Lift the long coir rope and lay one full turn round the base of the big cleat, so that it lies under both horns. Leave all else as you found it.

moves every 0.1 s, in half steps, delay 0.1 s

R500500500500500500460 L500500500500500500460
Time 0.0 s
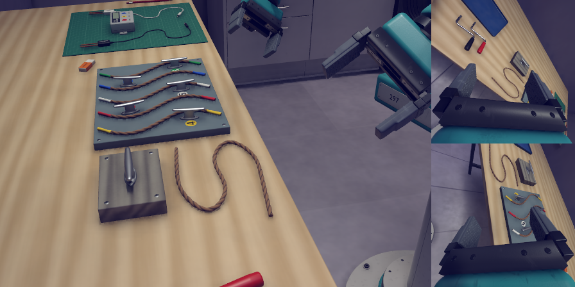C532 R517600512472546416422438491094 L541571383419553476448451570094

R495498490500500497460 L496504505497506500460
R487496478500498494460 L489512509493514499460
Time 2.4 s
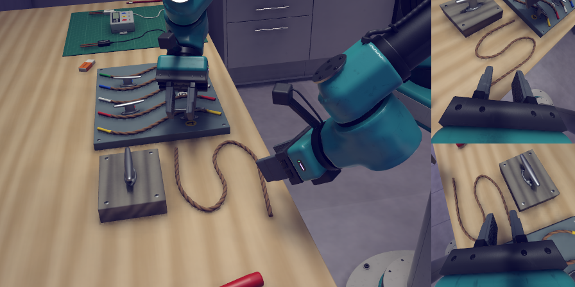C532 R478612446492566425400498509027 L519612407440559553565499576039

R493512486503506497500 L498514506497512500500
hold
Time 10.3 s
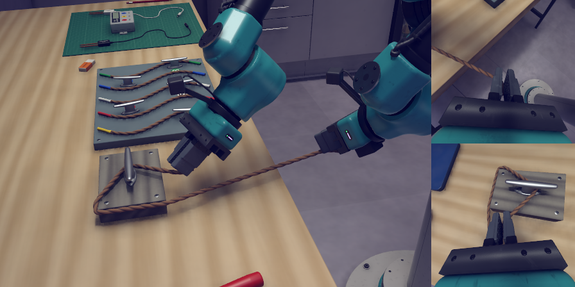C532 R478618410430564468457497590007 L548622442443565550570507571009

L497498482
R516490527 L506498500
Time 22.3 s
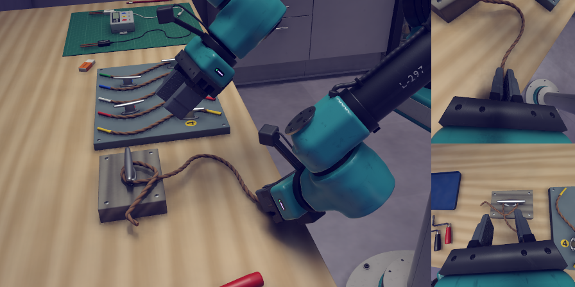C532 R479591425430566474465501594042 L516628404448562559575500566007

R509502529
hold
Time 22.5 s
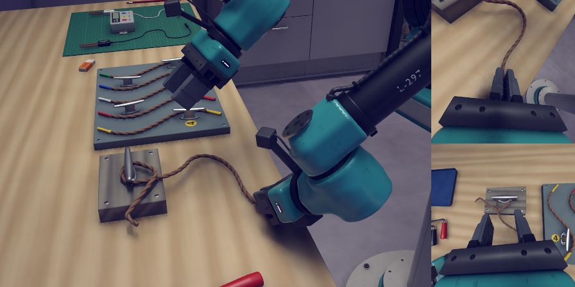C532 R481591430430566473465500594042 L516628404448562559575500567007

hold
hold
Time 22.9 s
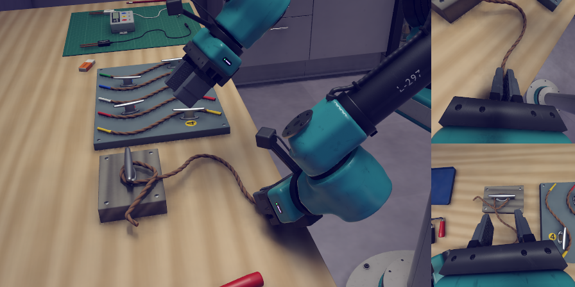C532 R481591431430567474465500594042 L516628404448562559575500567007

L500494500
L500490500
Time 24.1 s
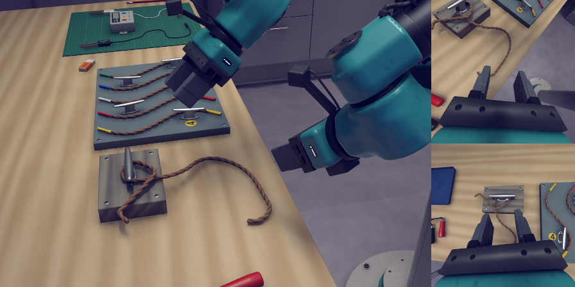C532 R481591431430567474465500594042 L529600401447562558574500567047

L522488495
L507496498
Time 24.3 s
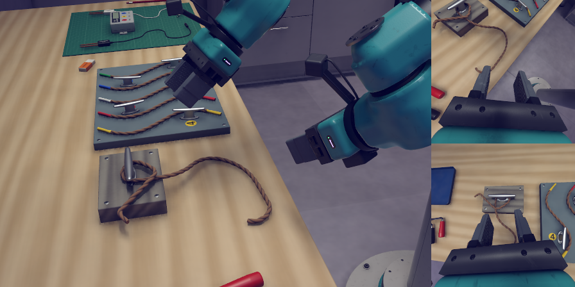C532 R481591431430567474465500594042 L533598401447562558574500567047

hold
hold
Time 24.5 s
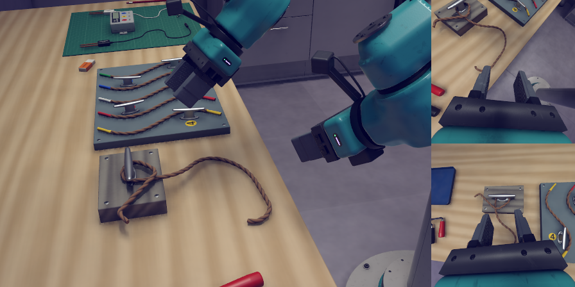C532 R481591431430567474465500594042 L533598401447562558574500567047

hold
hold
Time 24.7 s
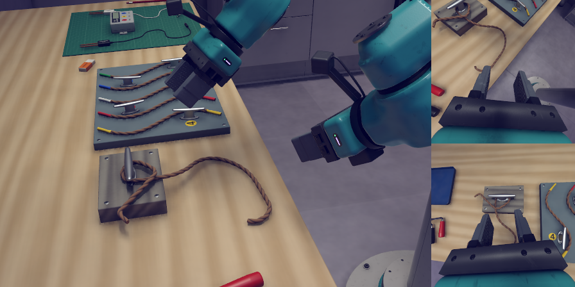C532 R481591431430567474465500594042 L533598401448562558574500567047

hold
hold
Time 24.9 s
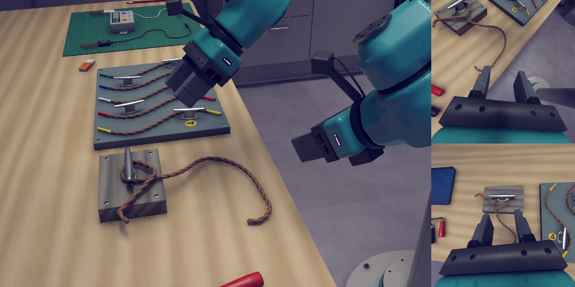C532 R481591431430567474465500594042 L533598401448562558574500567047

hold
hold
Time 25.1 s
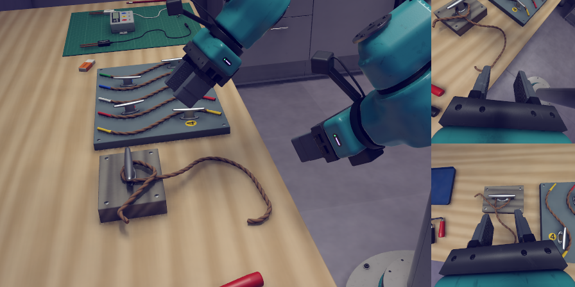C532 R481591431430567474465500594042 L533598401448562559574500567047

done
